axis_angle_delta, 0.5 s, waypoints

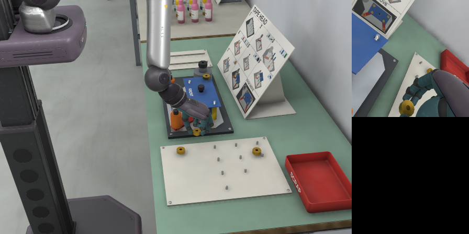R 480 -141 60, 0 -1 -100, 100 -3 0, 20, tips 15 28 124, 24 63 125, 6 63 125, -10 40 58, -21 40 53. Base. Camera 330 -1174 845, 7 82 -57, 99 -11 -3

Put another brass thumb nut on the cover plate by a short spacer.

position: 0.4 7.1 3.7; rotation: 0.01 0.01 1.00 25.1; gripper: 0.5; thumb: 0.1 1.0 -0.3; index: -0.1 -0.5 -0.1; middle: 0.0 -0.5 -0.2; ring: -0.1 0.3 -0.2; little: 0.0 0.1 -0.1
base: 0.0 0.0 0.0
